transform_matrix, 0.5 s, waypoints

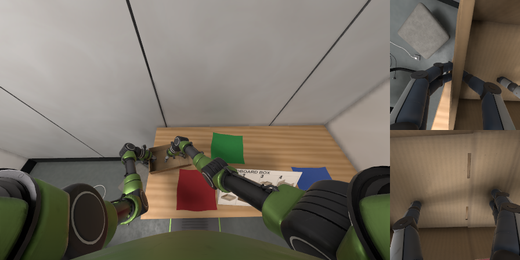R 484 151 16, 0 0 -100, 27 -96 0, 126, tips 0 -75 146, 12 74 146, -12 74 146. L 458 331 22, 0 -3 -100, 22 -98 2, 4, tips 0 11 143, 12 -10 145, -12 -10 145. Base. Camera 100 1 967, 56 0 -83, -1 -100 0
right matrix: 0.963 0.268 0.001 0.484 0.268 -0.963 -0.004 0.151 -0.001 0.004 -1.000 0.016; gripper: 0.126; thumb: 0.000 -0.075 0.146; index: 0.012 0.074 0.146; middle: -0.012 0.074 0.146
left matrix: 0.976 0.216 0.000 0.458 0.216 -0.976 -0.025 0.331 -0.006 0.025 -1.000 0.022; gripper: 0.004; thumb: 0.000 0.011 0.143; index: 0.012 -0.010 0.145; middle: -0.012 -0.010 0.145
base: 0.000 0.000 0.000

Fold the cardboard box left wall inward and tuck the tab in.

right matrix: 0.964 0.267 -0.005 0.479 0.266 -0.964 -0.013 0.147 -0.008 0.011 -1.000 0.003; gripper: 0.117; thumb: 0.000 -0.069 0.148; index: 0.012 0.068 0.148; middle: -0.012 0.068 0.149
left matrix: 0.976 0.217 -0.010 0.458 0.217 -0.976 0.014 0.330 -0.007 -0.016 -1.000 0.019; gripper: 0.000; thumb: 0.000 -0.001 0.138; index: 0.012 0.007 0.138; middle: -0.012 0.006 0.137
